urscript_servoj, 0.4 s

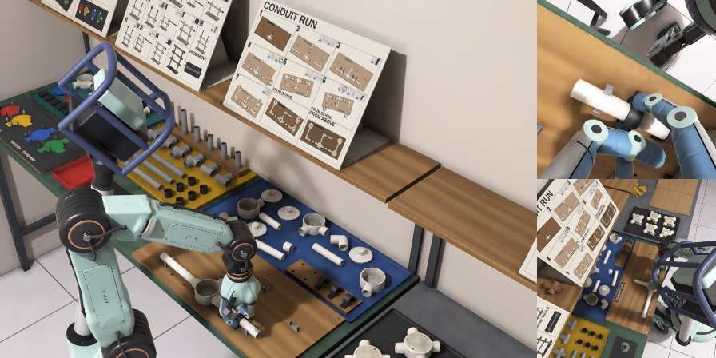R joints 1 -26 133 1 58 -114, 267 -5 35, 2 0 -100, -38 93 0, 29, tips 0 27 108, 18 6 150, -19 7 151. Torso joints 17. Base. Camera -88 -1115 1294, 29 76 -58, 93 -36 0
servoj([0.0253, -0.4535, 2.3228, 0.0106, 1.0084, -1.9862])
rq_move(204)
set_thumb([0.000, 0.027, 0.108])
set_index([0.018, 0.006, 0.150])
set_middle([-0.019, 0.007, 0.151])
set_torso([0.017])
set_base([0.000, 0.000, 0.0000])

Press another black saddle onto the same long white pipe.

servoj([0.0233, -0.4521, 2.3251, 0.0067, 1.0058, -1.9826])
rq_move(178)
set_index([0.029, 0.012, 0.150])
set_middle([-0.030, 0.014, 0.151])
set_base([0.000, 0.000, -0.0003])
